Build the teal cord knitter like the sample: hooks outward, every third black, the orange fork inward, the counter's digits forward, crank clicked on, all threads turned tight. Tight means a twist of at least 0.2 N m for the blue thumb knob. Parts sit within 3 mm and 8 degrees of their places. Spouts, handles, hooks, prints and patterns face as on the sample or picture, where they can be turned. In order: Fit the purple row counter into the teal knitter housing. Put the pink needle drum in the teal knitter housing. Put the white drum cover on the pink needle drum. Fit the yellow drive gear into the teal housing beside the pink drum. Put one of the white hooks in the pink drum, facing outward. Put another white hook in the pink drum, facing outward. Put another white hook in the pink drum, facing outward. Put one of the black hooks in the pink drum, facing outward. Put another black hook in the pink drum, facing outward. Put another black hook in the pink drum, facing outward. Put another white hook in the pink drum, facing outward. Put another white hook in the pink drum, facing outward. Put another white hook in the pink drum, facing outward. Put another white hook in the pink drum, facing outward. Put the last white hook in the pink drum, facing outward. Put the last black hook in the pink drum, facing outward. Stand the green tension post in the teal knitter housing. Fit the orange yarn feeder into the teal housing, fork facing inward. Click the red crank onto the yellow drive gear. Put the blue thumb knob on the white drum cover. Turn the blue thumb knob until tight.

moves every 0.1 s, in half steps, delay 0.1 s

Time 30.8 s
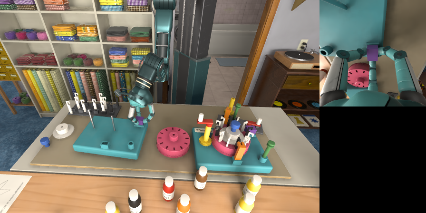C536 R479617391494600499564505576021t500479651i517510651m486508650e501596460

hold
R498522500
R498524500
hold
R498526500
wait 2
R498518500
R498510500
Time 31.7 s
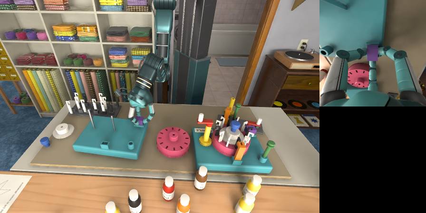C536 R479618391494600498564505576021t500479651i517510651m486508650e501596460

R498502500
R498496500
R500496500
R500496500
hold
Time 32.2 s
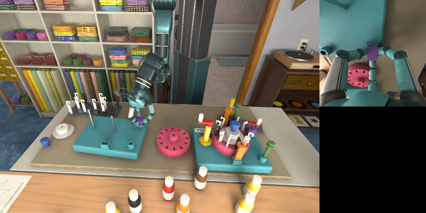C536 R479617391495600500564503576021t500479651i517510651m486508650e501596460

hold
hold
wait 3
R498498498
hold
hold
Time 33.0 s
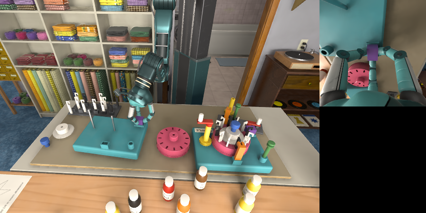C536 R479617391495600500564503576021t500479651i517510651m486508650e501596459

R500498500
hold
hold
R500496500
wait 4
R498494500
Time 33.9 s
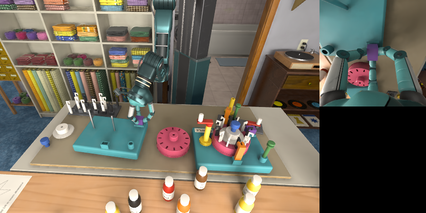C536 R479616391495600500564503576021t500479651i517510651m486508650e501595459

R498490500
R500488500
R500490500
hold
hold
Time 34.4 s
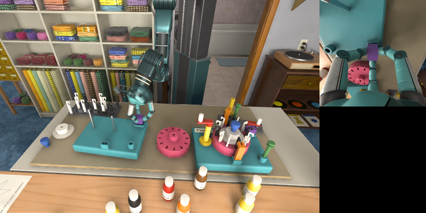C536 R479614391495600500564504576021t500479651i517510651m486508650e501595458

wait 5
R502500504502500504500
R502498504
R502500504502500504500
R502504500
R500508500
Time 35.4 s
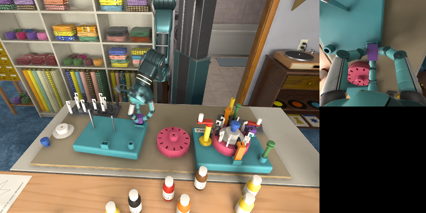C536 R479614391493600501564504576021t500479651i517510651m486508650e502595458

R500508500
hold
hold
hold
R500506500t500527485i466480474m531482476
R500512500t500522489i472484481m525486483
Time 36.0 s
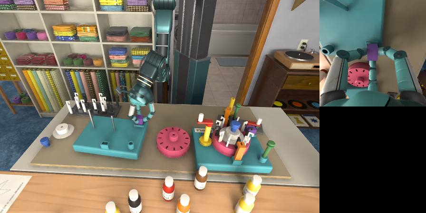C536 R479615391492600501564504576021t500479651i517510651m486508650e502595459

R500516502t500521490i473484482m524486484
R498516502t500524488i470482479m527484480
R498518502t500527485i467481475m531482476
R498518502t500530482i464479470m533481472
R498518502i464479471
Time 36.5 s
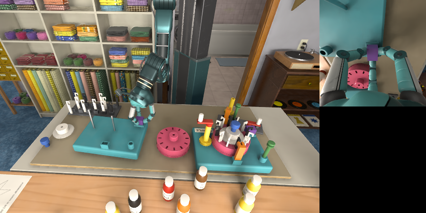C536 R479617391492600500564505576021t500479651i517510651m486508650e502596460

Rm533481473
R498518502
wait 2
R498522502
R498526502
hold
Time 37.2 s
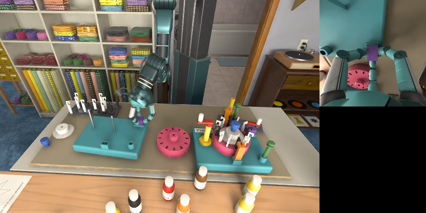C536 R479618391492600500564506576021t500479651i517510651m486508650e502596460

R498526502
hold
hold
R498518502
R500512502
R500504500
